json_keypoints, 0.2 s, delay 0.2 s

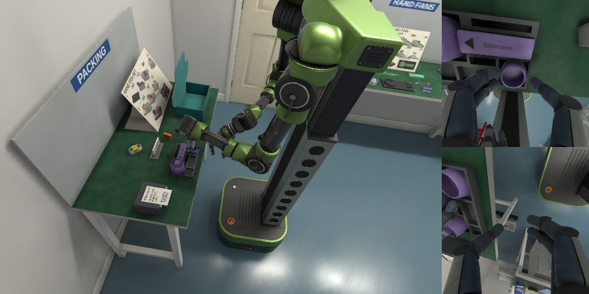R 292 45 66, 21 27 -94, -94 -20 -27, 39, tips 0 -28 145, 12 27 146, -12 27 147. L 434 8 54, 0 0 -100, 0 -100 0, 49, tips 0 33 145, 12 -32 146, -12 -33 146. Base. Camera 266 826 1083, 2 -63 -78, -99 -12 8
{"right": {"points": [267.1, 12.5, 178.7, 319.9, 50.4, 73.6, 264.6, 38.8, 58.0], "thumb": [0.0, -28.4, 145.3], "index": [11.5, 27.4, 146.5], "middle": [-11.5, 27.2, 146.6]}, "left": {"points": [434.7, 7.8, 174.1, 434.3, -26.4, 54.1, 434.5, 42.3, 54.2], "thumb": [0.0, 33.2, 145.0], "index": [11.5, -32.3, 146.2], "middle": [-11.5, -32.7, 146.3]}, "base": [0.0, 0.0, 0.000]}

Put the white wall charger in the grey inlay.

{"right": {"points": [267.1, 12.3, 178.7, 319.7, 50.1, 73.6, 264.8, 38.6, 58.1], "thumb": [0.0, -28.0, 145.2], "index": [11.5, 26.7, 146.4], "middle": [-11.5, 26.7, 146.6]}, "left": {"points": [487.1, -68.2, 195.1, 497.7, -105.2, 74.9, 475.0, -30.6, 75.3], "thumb": [0.0, 38.1, 145.0], "index": [11.5, -37.3, 146.2], "middle": [-11.5, -37.8, 146.3]}, "base": [-0.1, -0.2, 0.000]}
